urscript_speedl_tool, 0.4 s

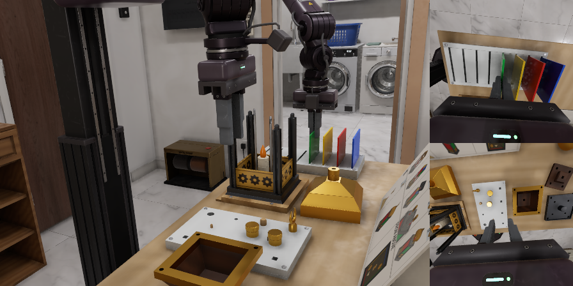R 17 169 596, 0 100 0, -47 0 -88, 28. L 260 303 1026, 0 100 0, 88 0 -47, 3. Base. Camera 376, -2 29 96, 100 6 0

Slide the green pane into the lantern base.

speedl(in_tool([0.000, 0.000, 0.000, 0.00, 0.00, 0.00]), a=5) # right
rq_move(191) # right
speedl(in_tool([0.000, 0.000, -0.115, 0.00, 0.00, 0.00]), a=5) # left
rq_move(255) # left
set_base([0.000, 0.000, 0.000])
